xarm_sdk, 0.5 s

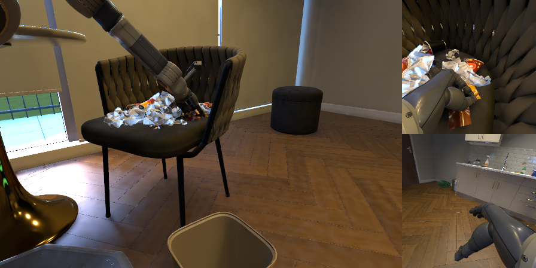R 468 -192 795, 54 -12 -83, 19 -95 25, 96, tips 15 -12 123, 21 106 124, 4 106 125, -13 107 122, -28 104 102. L 676 366 464, 53 -22 -82, -40 -92 -2, 0, tips 18 -35 125, 17 -48 125, 6 -44 69, -10 -40 61, -21 -39 54. Camera 135 -367 678, 56 77 -31, 80 -60 -2
right.set_servo_cartesian([467.6, -191.6, 794.9, 163.1, -29.6, 19.6])
right.set_gripper_position(850)
right.move_thumb(14.9, -12.0, 123.1)
right.move_index(21.1, 105.7, 124.2)
right.move_middle(3.9, 106.3, 125.3)
right.move_ring(-12.5, 106.7, 121.6)
right.move_little(-28.2, 104.4, 102.2)
left.set_servo_cartesian([675.5, 365.9, 463.7, -178.8, -35.1, -24.0])
left.set_gripper_position(0)
left.move_thumb(18.0, -35.2, 125.1)
left.move_index(17.5, -48.5, 124.7)
left.move_middle(6.3, -43.6, 68.6)
left.move_ring(-9.6, -40.1, 60.7)
left.move_little(-20.6, -39.1, 54.4)

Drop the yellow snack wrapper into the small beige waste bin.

right.set_servo_cartesian([468.0, -191.1, 794.9, 163.1, -29.6, 19.6])
left.set_servo_cartesian([672.5, 361.9, 495.3, -178.6, -34.9, -24.1])
left.move_thumb(16.5, -46.3, 122.1)
left.move_index(19.0, -38.7, 121.7)
left.move_middle(6.3, -43.6, 63.8)
left.move_ring(-9.6, -41.1, 57.1)
left.move_little(-21.0, -40.6, 51.2)
